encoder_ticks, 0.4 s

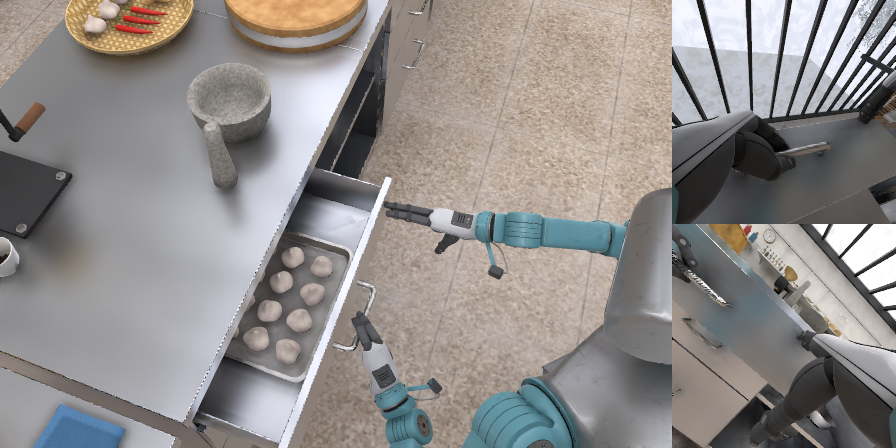R joints 73 13 -63 103 14 -47 34, 638 114 39, 38 39 -84, 58 60 55, 96, tips 15 -12 123, 27 143 97, 4 150 106. L joints -11 43 -10 126 69 53 -34, 512 316 52, 98 -3 -20, -21 -20 -96, 0, tips 16 -44 123, 20 -57 124, 6 -46 123. Torso joints 7. Camera 125 532 1126, 48 -21 -85, -42 -91 -1
2879,2195,1337,3222,2206,1514,2436,96,15,-12,123,27,143,97,4,150,106,1922,2537,1939,3484,2832,2647,1656,0,16,-44,123,20,-57,124,6,-46,123,7

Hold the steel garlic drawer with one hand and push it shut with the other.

2940,2122,1324,3086,2259,1539,2405,96,15,-12,123,26,144,97,6,157,98,1952,2562,1969,3447,2859,2628,1694,0,14,-72,107,20,-36,114,5,-40,119,7
